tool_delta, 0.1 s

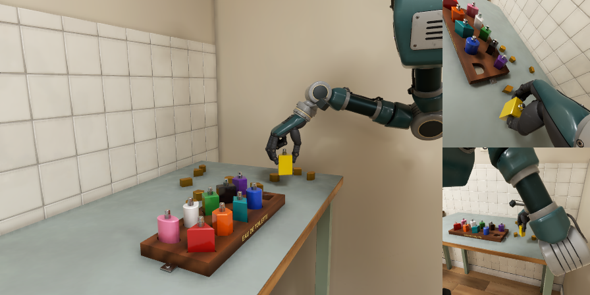R 189 221 965, 1 100 1, -100 1 -4, 34, tips 14 22 124, 24 72 126, 5 70 125, -10 43 56, -22 42 51. Base. Camera 316, 0 18 98, 100 3 0

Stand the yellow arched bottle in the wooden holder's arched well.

R530517499499500471486t503528491i498483496m500487496r500500500l500500500 B500500500
